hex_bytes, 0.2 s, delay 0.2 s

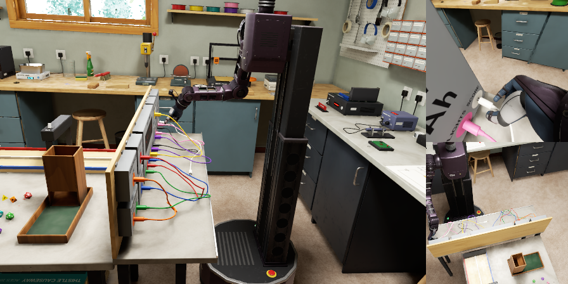R -219 535 1571, -54 74 -39, -10 40 91, 12, tips 13 22 105, 13 57 106, 5 36 59, -8 34 54, -18 33 48. Base. Camera 611, 2 38 93, 100 -6 0

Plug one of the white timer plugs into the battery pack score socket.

800800800800800800DBC8008008008008008008028098128008008008087F2807800800800
